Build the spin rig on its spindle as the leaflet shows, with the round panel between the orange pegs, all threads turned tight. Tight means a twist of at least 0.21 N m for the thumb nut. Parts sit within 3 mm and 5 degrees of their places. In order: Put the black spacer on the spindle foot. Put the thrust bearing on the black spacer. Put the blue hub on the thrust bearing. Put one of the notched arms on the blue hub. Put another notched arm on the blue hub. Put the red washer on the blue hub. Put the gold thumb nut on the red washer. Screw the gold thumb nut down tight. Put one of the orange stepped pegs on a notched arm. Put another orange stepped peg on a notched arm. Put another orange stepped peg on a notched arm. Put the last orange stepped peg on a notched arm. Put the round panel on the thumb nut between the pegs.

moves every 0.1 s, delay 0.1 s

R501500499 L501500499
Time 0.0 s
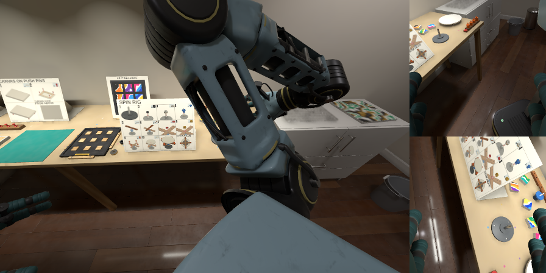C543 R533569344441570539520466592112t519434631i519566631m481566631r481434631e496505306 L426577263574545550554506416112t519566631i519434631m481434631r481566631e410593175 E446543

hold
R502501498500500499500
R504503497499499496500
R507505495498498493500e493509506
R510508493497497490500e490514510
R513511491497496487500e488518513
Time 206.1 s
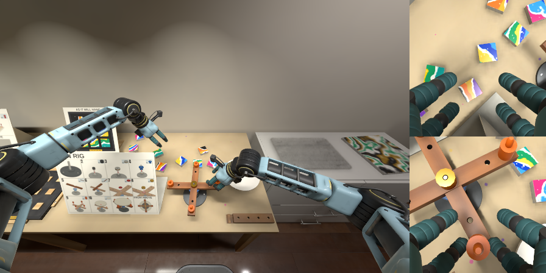C543 R513637326458588524549500587040t519472631i519528631m481519634r481482634e605588277 L447618367524594525572500430042t519529631i519471631m481472631r481528631e401564283 E500543

R500500499
R500500500
R501501502
R502502503
R502504502
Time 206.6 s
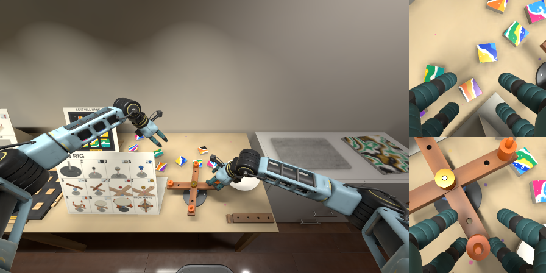C543 R513637326458587524549500587040t519472631i519528631m481519634r481482634e604588277 L447618367524594525572500430042t519529631i519471631m481472631r481528631e401564283 E500543

R501505501
R501507499
R500508499
R500508499
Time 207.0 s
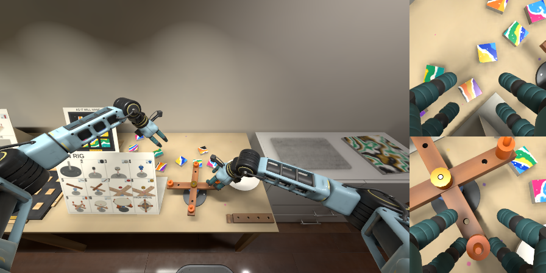C543 R514639327458587524549500587040t519472631i519528631m481519634r481482634e604589277 L447618367524594525572500430042t519529631i519471631m481472631r481528631e401564283 E500543

R500509499
R501511499
R501510499
R501507498
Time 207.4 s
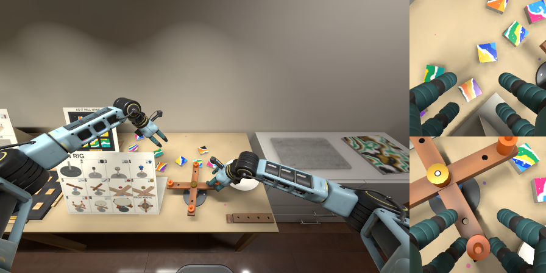C543 R514643327458587524549500587040t519472631i519528631m481519634r481482634e604590277 L447618367524594525572500430042t519529631i519471631m481472631r481528631e401565283 E500543

hold
hold
R500500499
hold
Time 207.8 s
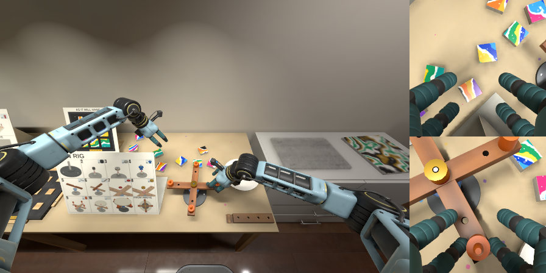C543 R514644327458587524549500587040t519472631i519528631m481519634r481482634e604590276 L447618367524594525572500430042t519529631i519471631m481472631r481528631e401564283 E500543

Rm500492498r500509498 L501500498500501500500t500506500i500494500m500493500r500507500
Rm500497499r500503499 L508501497501505499500t500514500i500486500m500485500r500515500
Rt500499500i500501500m500501500r500499500 L517502495501509498500
Rt500496500i500504500m500503500r500497500 L528503493502515497500m500491500r500509500
R500498499t500494500i500506500m500505499r500495499 L536504491503520497500
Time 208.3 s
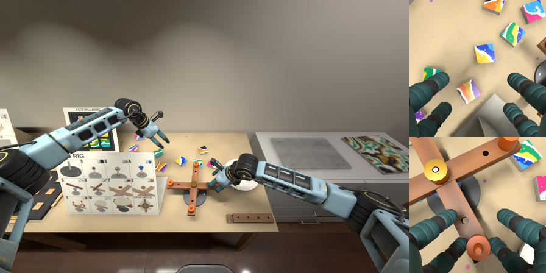C543 R514644327458587524549500587041t519471631i519528631m481520634r481481634e604590276 L450618366526593524567500426066t519542631i519459631m481459631r481541631e402565284 E500543

R500492499t500485500i500516500m500525497r500475497 L541504489503523496500
R501482500t500485500i500516500m500524497r500475497 L543503489503524496500
R503467501500497500500t500492500i500509500m500517498r500482498 L544503489502524495500
R506456505500494500500r500493499 L544503489502524495500
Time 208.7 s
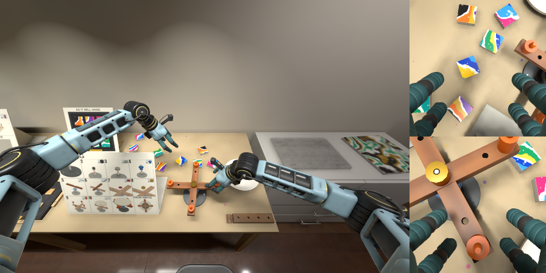C543 R514641327458587524549500587070t519456632i519542631m481541632r481460632e604589277 L463619363535592519547500412070t519543631i519457631m481457631r481543631e406568286 E500543

R516455517500489501500m500501500 L544505489502524495500
R527463529500484501500t500501500r500500499 L543507490502524495500
R537475540500481501500m500499500r500501500 L542510490501524495500
R541484545500479501500 L540514490500524495500
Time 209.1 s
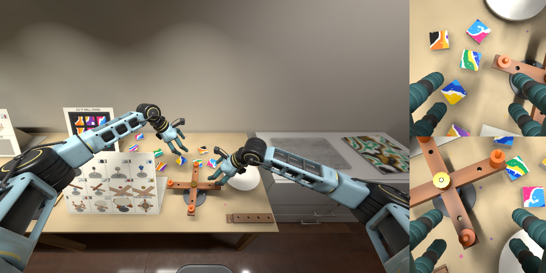C543 R518629332455587520540500592071t519456632i519543631m481544632r481456631e607584279 L475621361543589512525500403070t519543631i519457631m481457631r481543631e411570289 E500543

R543493548500479501500 L534516491500521496500
R543499547501479501500 L527516493500517496500
R537505541501482501500 L517511495501511497500
R530507532501485500500
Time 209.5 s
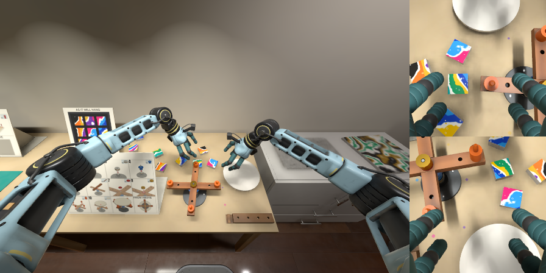C543 R531626347451587508517501598071t519457631i519543631m481543632r481457631e605580282 L487626358549587500501500400070t519543631i519457631m481457631r481543631e420573293 E500543

R518506519
R509503509501495499500
R503501502
hold
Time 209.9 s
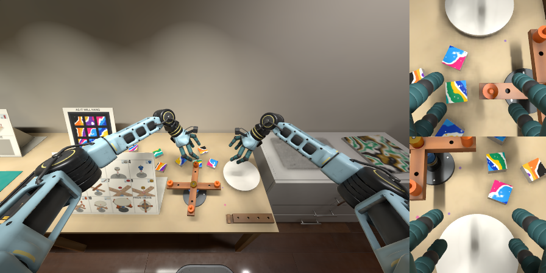C543 R538628355450586502504500600071t519457631i519543631m481543632r481457631e600579285 L489627357550587498496500400070t519543631i519457631m481457631r481543631e422574293 E500543

hold
hold
B500497501
B499488503
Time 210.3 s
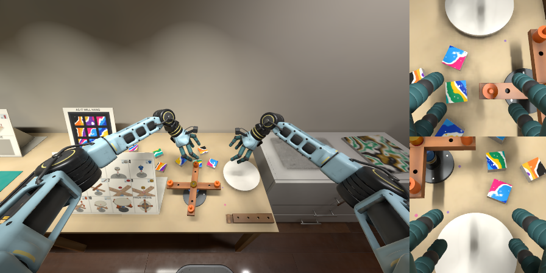C543 R539628356450587502504500600071t519457631i519543631m481543632r481457631e600579285 L489627358550587498496500400070t519543631i519457631m481457631r481543631e422574293 E500543

B497476506
B496464509
B495454512
B495447514
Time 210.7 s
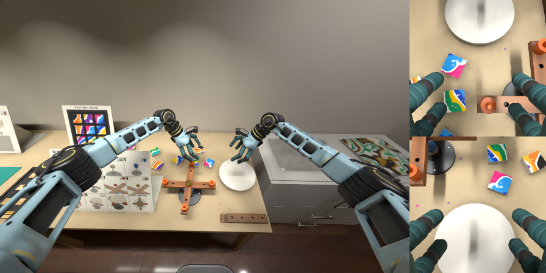C543 R539628355450587502504500600071t519457631i519543631m481543632r481457631e602579285 L490627357550586498496501400070t519543631i519457631m481457631r481543631e423574293 E500543

B495442515
B494441516
B494443516
B495448514
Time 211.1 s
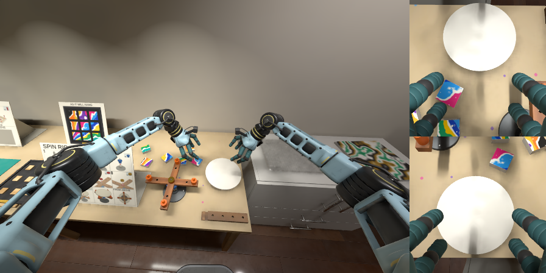C543 R538628356450587502504500600071t519457631i519543631m481543632r481457631e597579285 L489628358550587498496500400070t519543631i519457631m481457631r481543631e419574294 E500543

B496456511
B496466509
B498477506
hold
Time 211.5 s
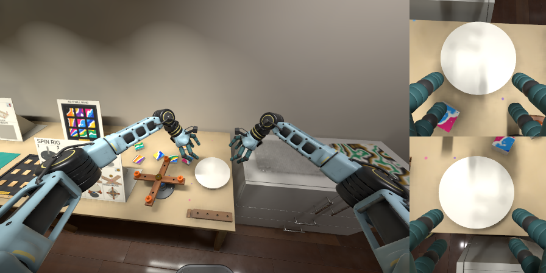C543 R537628356450586502504500600071t519457631i519543631m481543632r481457631e598579286 L488627358550587499496501400070t519543631i519457631m481457631r481543631e420574293 E500543

hold
hold
hold
hold
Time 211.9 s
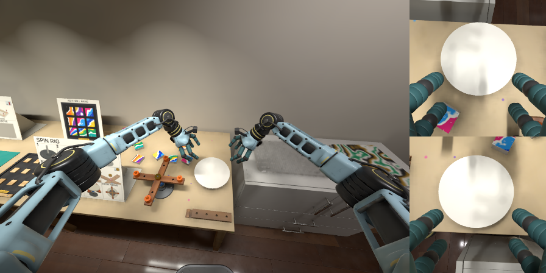C543 R539628355450587502504500600071t519457631i519543631m481543632r481457631e601579285 L489628358550586498496500400070t519543631i519457631m481457631r481543631e422574293 E500543

hold
hold
hold
hold
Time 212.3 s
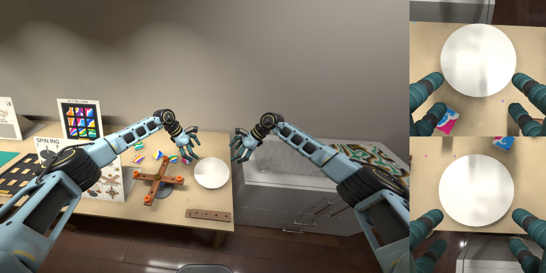C543 R538628356450587502504500600071t519457631i519543631m481543632r481457631e600579285 L489627358550587498496501400070t519543631i519457631m481457631r481543631e421574293 E500543

R499501499 L499501498
R500506498e498508501 L500507498e502508501
R500515498e498517501 L500515498e503517501
R500525499e498524501 L500525499e503525501
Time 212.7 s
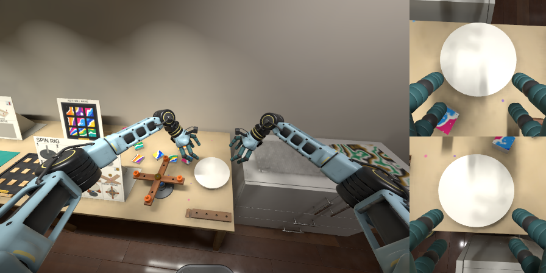C543 R539628356450587502504500600071t519457631i519543631m481543632r481457631e600579286 L489628358550587498496501400070t519543631i519457631m481457631r481543631e422574293 E500543

R500532499e497529501 L500532499e504529501
R500533499e497529501 L499532499e504529501
R500529499e498528501 L499528499e503527501
R500526499e498527502 L499526499e502527501
